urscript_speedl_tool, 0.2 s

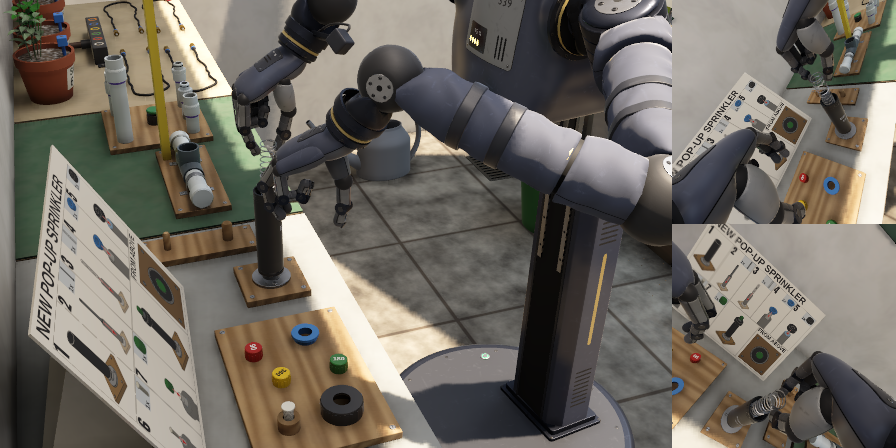R -103 526 1092, 1 100 0, -95 1 -31, 9, tips 15 29 125, 15 62 126, 7 44 70, -10 41 61, -22 40 56. L -35 539 925, 0 100 0, 94 -1 -34, 60, tips 15 -9 124, 24 -84 125, 6 -85 125, -10 -40 66, -21 -39 60. Base. Camera 1546, 0 52 86, 100 1 0

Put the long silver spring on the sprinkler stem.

speedl(in_tool([-0.004, 0.004, 0.143, 0.00, 0.00, 0.00]), a=5) # right
rq_move(255) # right
set_thumb([0.000, 0.000, 0.000]) # right
set_index([0.000, 0.000, 0.000]) # right
set_middle([0.000, 0.000, 0.000]) # right
set_ring([0.000, 0.000, 0.000]) # right
set_little([0.000, 0.000, 0.000]) # right
speedl(in_tool([0.000, 0.000, 0.000, 0.00, 0.00, 0.00]), a=5) # left
rq_move(94) # left
set_thumb([0.000, 0.000, 0.000]) # left
set_index([0.000, 0.000, 0.000]) # left
set_middle([0.000, 0.000, 0.000]) # left
set_ring([0.000, 0.000, 0.000]) # left
set_little([0.000, 0.000, 0.000]) # left
set_base([0.000, 0.000, 0.00])
